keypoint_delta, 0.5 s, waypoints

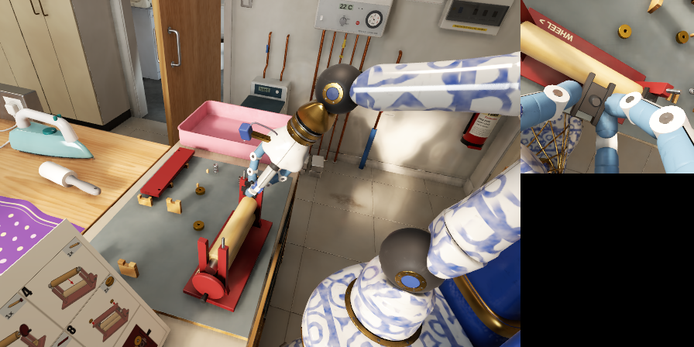R 22 382 480, -45 88 15, 31 0 95, 12, tips 0 -30 146, 5 3 147, -5 3 147. Base. Camera 621, 5 60 80, 100 -8 0

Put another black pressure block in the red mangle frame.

R435509405500499497504500505t500513495i483491489m518490488 B500500500
